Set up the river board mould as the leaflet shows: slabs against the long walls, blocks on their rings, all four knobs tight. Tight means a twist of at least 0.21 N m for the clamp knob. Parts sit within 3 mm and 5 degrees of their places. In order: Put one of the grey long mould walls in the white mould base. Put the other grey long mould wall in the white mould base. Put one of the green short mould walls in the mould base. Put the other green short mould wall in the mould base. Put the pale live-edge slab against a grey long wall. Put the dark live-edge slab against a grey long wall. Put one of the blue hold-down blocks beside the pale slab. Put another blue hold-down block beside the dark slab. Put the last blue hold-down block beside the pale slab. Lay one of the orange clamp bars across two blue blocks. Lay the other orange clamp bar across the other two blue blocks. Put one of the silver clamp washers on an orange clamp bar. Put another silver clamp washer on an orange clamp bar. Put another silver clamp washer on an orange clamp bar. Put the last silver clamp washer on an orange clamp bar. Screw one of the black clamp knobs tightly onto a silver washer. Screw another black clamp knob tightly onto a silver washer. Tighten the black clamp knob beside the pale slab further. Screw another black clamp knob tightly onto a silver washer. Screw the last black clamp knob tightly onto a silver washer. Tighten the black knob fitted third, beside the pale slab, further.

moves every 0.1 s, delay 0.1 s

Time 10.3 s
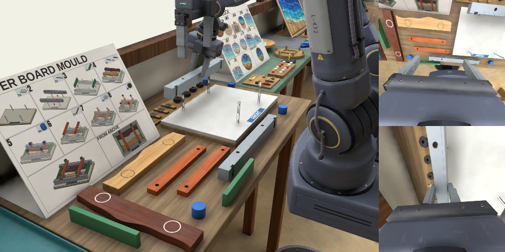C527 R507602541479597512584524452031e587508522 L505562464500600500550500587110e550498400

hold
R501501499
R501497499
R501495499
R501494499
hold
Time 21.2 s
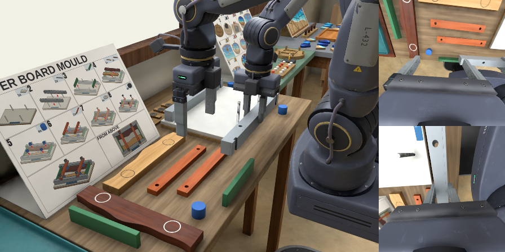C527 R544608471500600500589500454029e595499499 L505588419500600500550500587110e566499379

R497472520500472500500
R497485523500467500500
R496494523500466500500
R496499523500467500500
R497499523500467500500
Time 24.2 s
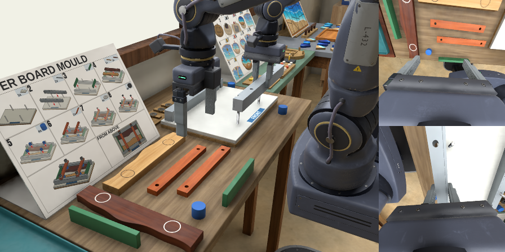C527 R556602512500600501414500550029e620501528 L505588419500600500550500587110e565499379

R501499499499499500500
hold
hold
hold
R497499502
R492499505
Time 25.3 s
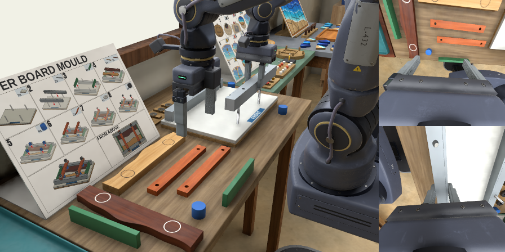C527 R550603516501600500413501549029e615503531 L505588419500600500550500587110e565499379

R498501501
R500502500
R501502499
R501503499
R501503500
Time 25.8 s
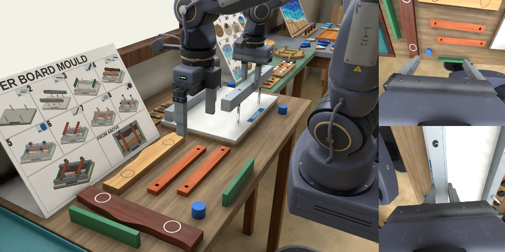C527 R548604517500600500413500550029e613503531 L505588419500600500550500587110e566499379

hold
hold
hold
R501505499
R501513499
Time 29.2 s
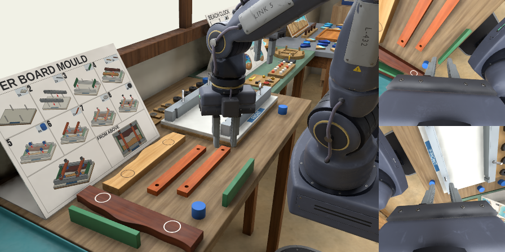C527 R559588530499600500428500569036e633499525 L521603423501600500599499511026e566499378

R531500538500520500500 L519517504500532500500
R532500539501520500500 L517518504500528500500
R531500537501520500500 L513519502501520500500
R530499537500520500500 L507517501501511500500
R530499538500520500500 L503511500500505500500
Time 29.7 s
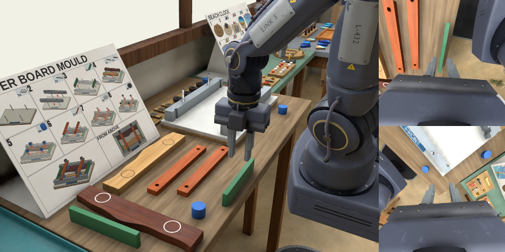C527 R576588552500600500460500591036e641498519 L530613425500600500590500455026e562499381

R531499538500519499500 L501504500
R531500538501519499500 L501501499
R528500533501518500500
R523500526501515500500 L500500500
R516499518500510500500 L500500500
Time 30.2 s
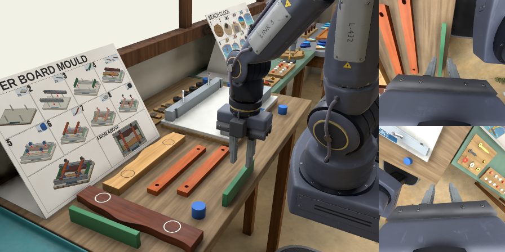C527 R591588571500600500493500600036e641498519 L531616425500600500587499451026e560498384

R507499508
hold
hold
hold
hold
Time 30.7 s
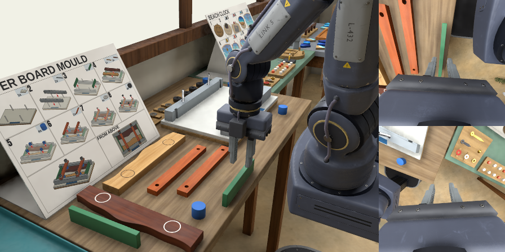C527 R595588576500600500502500600036e640499520 L531617425500600500588499452026e560498384

L500500499
R500500499
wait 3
L501507499
L501515500
R500499500 L501522500
L501525500
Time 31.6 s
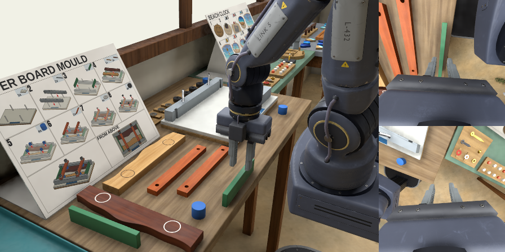C527 R595588576500600500502500600036e640499520 L531620425500600500587500452026e557498387

L501523499
L501518499501500501474
L501510499
L501503499500500500500
hold
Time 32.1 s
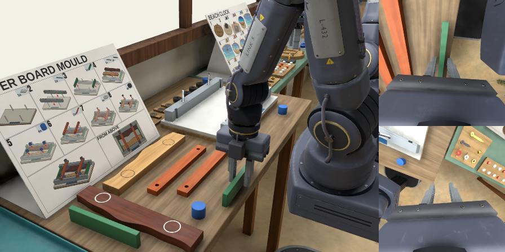C527 R595588576500600500502500600036e640499520 L531630425500600500587500452026e546500397

hold
L500500500
L500499500
L500492502500498500500
L498485506500495500500
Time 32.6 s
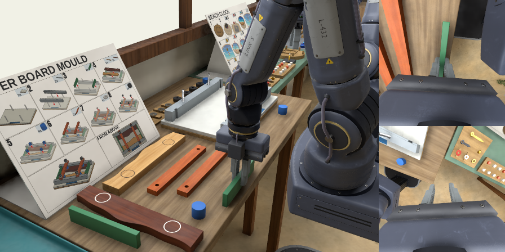C527 R595588576500600500502500600036e640499520 L531630425500600500588499452011e546500397

L494481521500486500500
L489481536500476500500
L485483547500469500500
L484486550500467500500
L484487551501467500500e493501535
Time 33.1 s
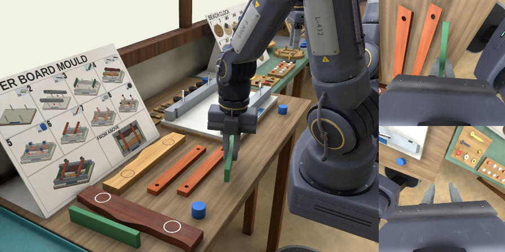C527 R595588576500600500502500600036e640499520 L526621441500600499599500486011e548499399

L484487551501467500500e496502536
L484487550501467500500
L484487550500467500500
L484486551500466501500
L484487552500466501500
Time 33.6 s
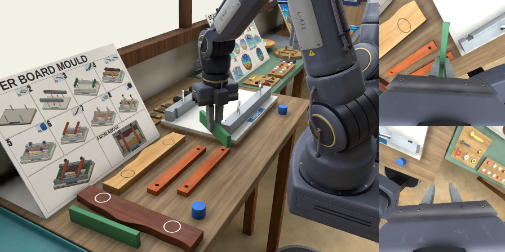C527 R595588576500600500502500600036e640499520 L517614468501600499590500544011e545500417

L484487551501466501500
L485488549501468500500
L487493539501473500500
L491500528500481500500
L495504514500490500500
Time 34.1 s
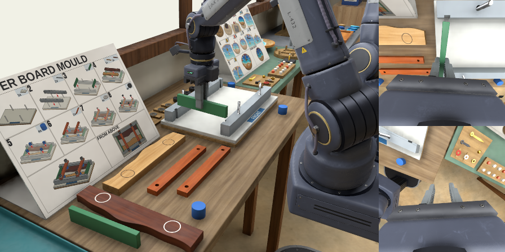C527 R595588576500600500502500600036e640499520 L509610491500600500554500584011e545505436

L499505504
L500504498
L500503498501500501500
hold
hold
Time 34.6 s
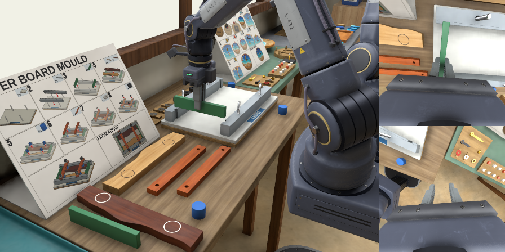C527 R595588576500600500502500600036e640499520 L508612494500600500549500587011e544508441

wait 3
L501499498
hold
hold
L500499499
hold
hold
L500501500
L500504502
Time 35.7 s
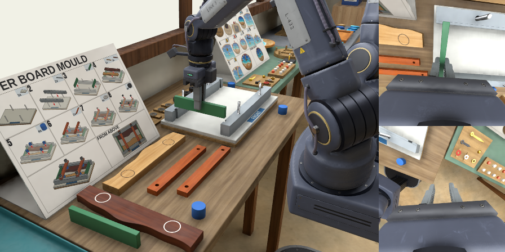C527 R595588576500600500502500600036e640499520 L508612494500600500549500587011e544507440

L501505502
L501503500
L501503499
L500503499
L500504499
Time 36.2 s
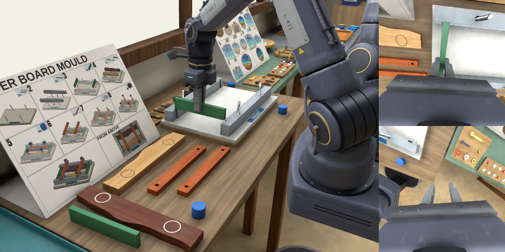C527 R595588576500600500502500600036e640499520 L508614494500600500549500587011e544508442

L500503499
hold
hold
hold
L500504499
L500509499
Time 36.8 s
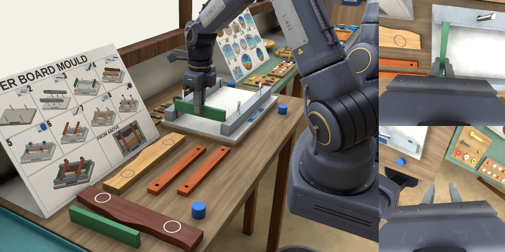C527 R595588576500600500502500600036e640499520 L508615494500600500549500587011e543509443

L501515498
L501516499
L500513499
L500508499
hold
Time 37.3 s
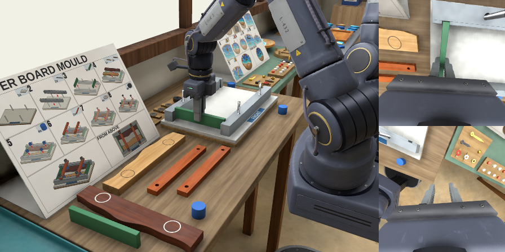C527 R595588576500600500502500600036e640499520 L508622494500600500549500587011e541512446

hold
L500499499
hold
R501499499 L500500499500500500515
R505499502 L500499499500500500508
R512499506 L500498499
R522499513 L501491499
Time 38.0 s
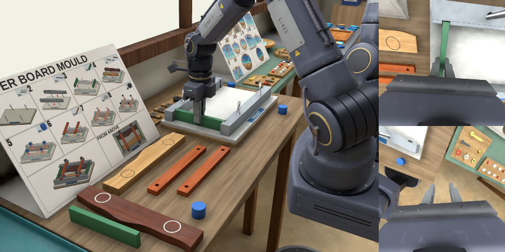C527 R596588576500600500501500600036e640499520 L508623494500600500549500587012e541512446

R529499518 L501482498
R530499518 L499467496
R523499513 L496460491
R514499507 L489470474
L482488457
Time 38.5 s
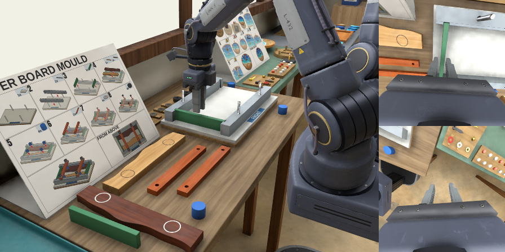C527 R608588585500600499502501600036e640499520 L508612493500600500549500587019e544507440

L478499447500499499500
L478500446
L478500445500499500500
L478500447
L478500446499499500500
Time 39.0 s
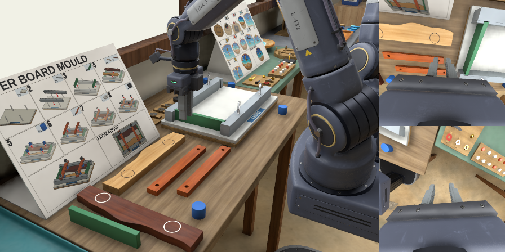C527 R609588585500600500502500600036e640499520 L498609469500600500549499587019e541503423

L478499446499499500500
L478499446
L478499448500499500500
L477500446
L478500447
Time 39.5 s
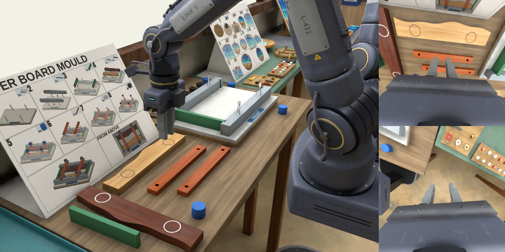C527 R609588585500600500502500600036e640499520 L486609441500600500547500588019e539502410

L478500446500499501500
L478499446
L478499446500499500500
L478499447
L478500447499499500500
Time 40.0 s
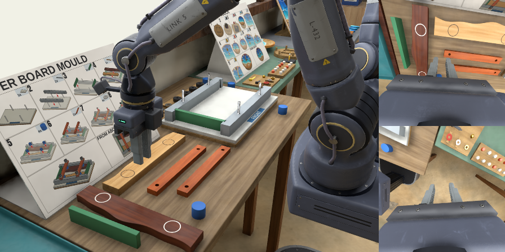C527 R609588585500600500502500600036e640499520 L476609417500600501546500589019e536504400

L478500447
L478500446e484511493
L480502451500499501500
L487513469
L495522487
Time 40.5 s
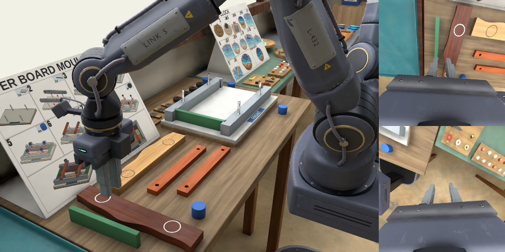C527 R609588585500600500502500600036e640499520 L464609387500600500545500589019e529509396

L500519499
L501509501
L501503500
hold
L501500500
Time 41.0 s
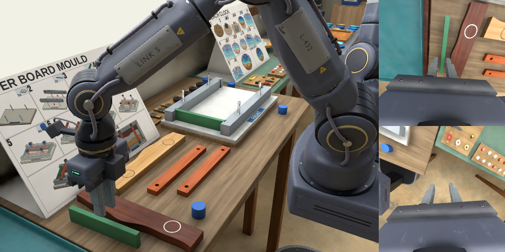C527 R609588585500600500502500600036e640499520 L462617384500600500545500589019e525512395

hold
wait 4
R501500500 L501499501
hold
hold
hold
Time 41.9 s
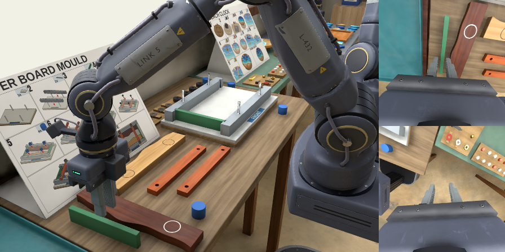C527 R609588585500600500502500600036e640499520 L462617384500600500545500589019e525512395

L501507501
L502515502
L502523502
L501525501
L501523500
L501518500
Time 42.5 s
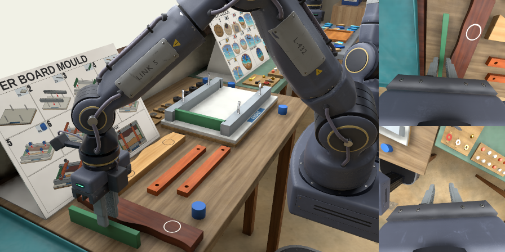C527 R609588585500600500502500600036e640499520 L463625385500600500545500590019e521515396

L501510500500500500500
hold
hold
L500499499500500500481
hold
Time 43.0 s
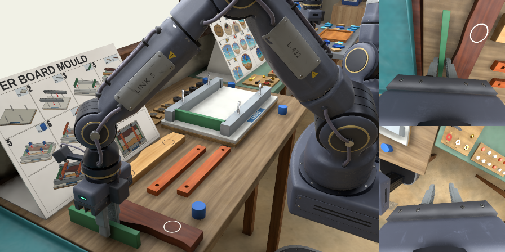C527 R609588585500600500502500600036e640499520 L463630385500600500545500589019e518517396

L501499500
hold
L501499500
hold
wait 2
L501490500
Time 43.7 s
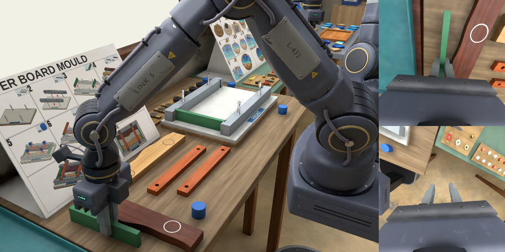C527 R609588585500600500502500600036e640499520 L463630385500600500545500589011e518517396

L501479500
L501463500
L501451500
L504443505
L508446513
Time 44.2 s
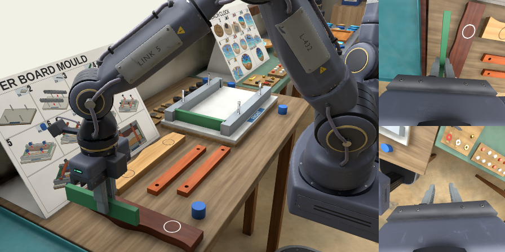C527 R609588585500600500502500600036e640499520 L463614386500600500545500590011e525512396

L514457527
L521469540500501500500
L526484548
L527493551
L528499553
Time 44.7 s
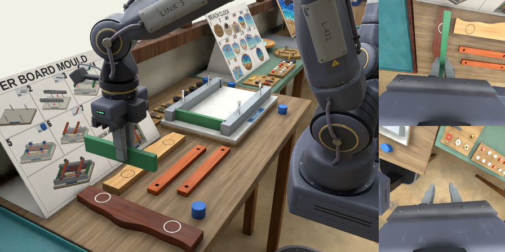C527 R609588585500600500502500600036e640499520 L472597403500600499545501589011e540503395

L528500553
L528499552
L528499553501501500500
L528499552
L528500551e503497518
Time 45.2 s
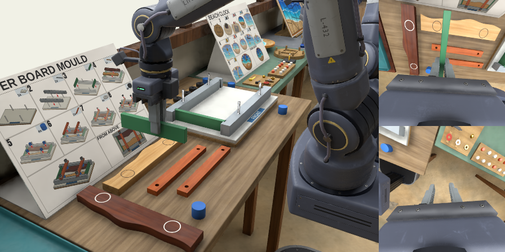C527 R609588585500600500502500600036e640499520 L485597431500600500546500589011e546500399

L527499552e502498521
L528499553500501499500
L528499553
R501499499 L528499552
L528499552
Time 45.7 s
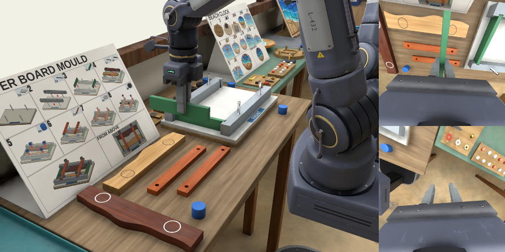C527 R609588586500600500502500600036e640499520 L498597455500600499547501588011e546499409

L527500551
L527500551501501500500
L528500552
L528499552
L528499552
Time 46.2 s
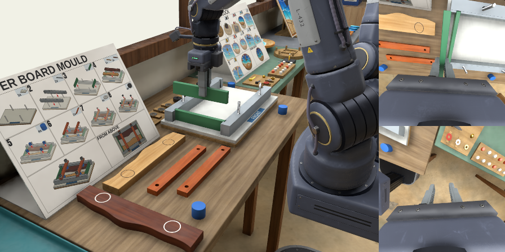C527 R609588586500600500502500600036e640499520 L513597485500600499547500588011e547501424

L528499552
L527499552501501500500
L527499552
L527499552
L528499552
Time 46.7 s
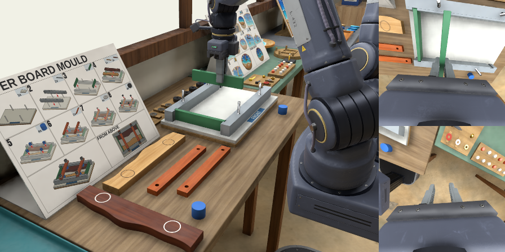C527 R609588586500600500502500600036e640499520 L526597513500600500548500588011e550506443

L528499552500501500500
L528500551
L527500552
L527500552
L526501551
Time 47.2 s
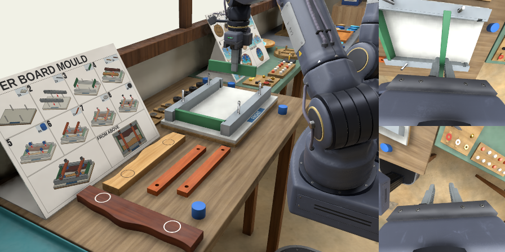C527 R609588586500600500502500600036e640499520 L540597540500600499549501587011e556519464

L525511546
L522523541501501500500
L514530526
L507530512
L501521503
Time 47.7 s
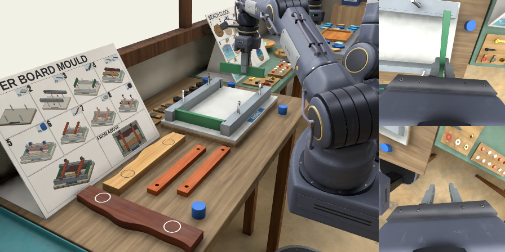C527 R609588586500600500502500600036e640499520 L550607560500600499550501587011e562543483

L500512500
L500504499
L500502498
hold
hold
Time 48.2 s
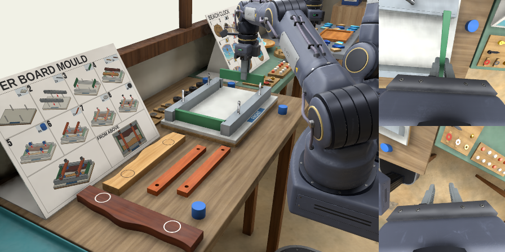C527 R609588586500600500502500600036e640499520 L550613561501600499550500587011e562546484

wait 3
L500499498
hold
hold
L501499498
hold
L500499498501500501500
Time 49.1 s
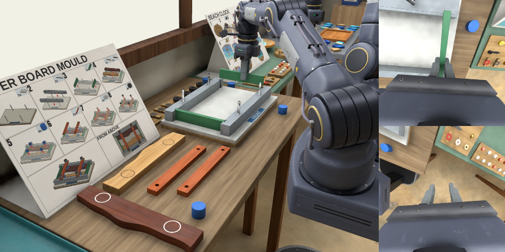C527 R609588586500600500502500600036e640499520 L550613560501600499549500587011e562545483

L499501499
L498503500501500502500
L498505500
L499504500
L500503499
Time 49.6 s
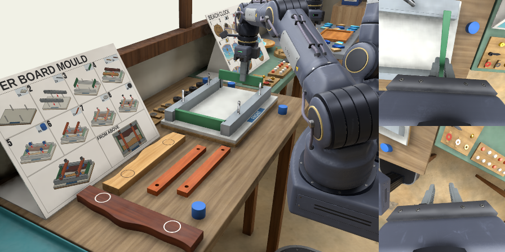C527 R609588586500600500502500600036e640499520 L550614561499600500549500587011e562545483

L500502499
L501502498
L501503498
hold
hold
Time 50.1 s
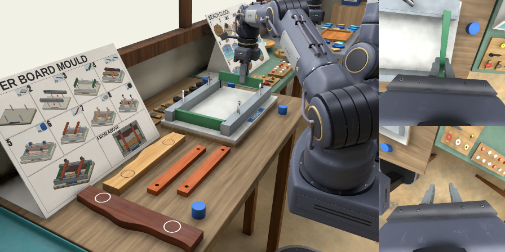C527 R609588586500600500502500600036e640499520 L550616561497600501549500587011e562545483

hold
L501498498
L501494498
L501492498500500499500
L500493498
L500496499
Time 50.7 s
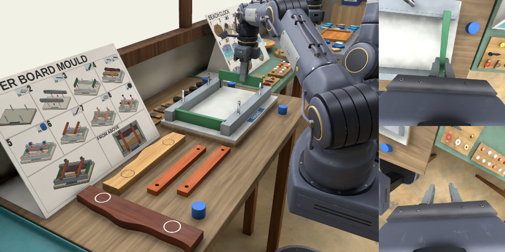C527 R609588586500600500502500600036e640499520 L550614561499600501549500587011e562545483

hold
hold
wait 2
L500500499
L499500500500501499500
L499501500
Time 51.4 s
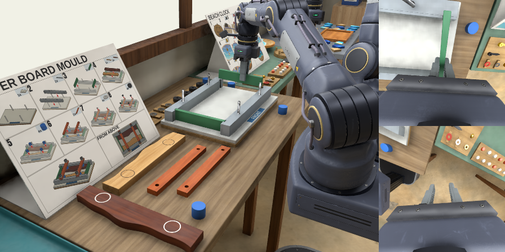C527 R609588586500600500502500600036e640499520 L549614561499600501550500587011e562545483

L500502499
L500503498
L500503498
L500503498
L501504499
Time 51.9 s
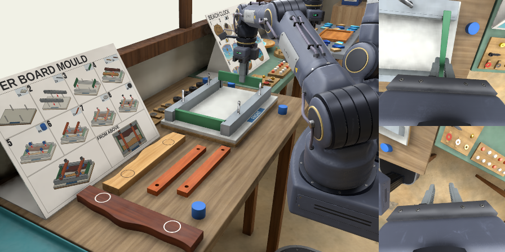C527 R609588586500600500502500600036e640499520 L549615561499600501550500586011e562546484

L501503498
hold
hold
hold
L501498498
L501495498
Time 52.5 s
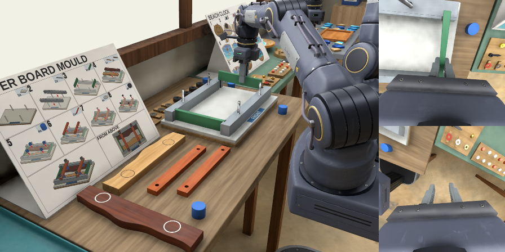C527 R609588586500600500502500600036e640499520 L549616561498600502550500586011e562545484

L500493498
L500493498
hold
hold
hold
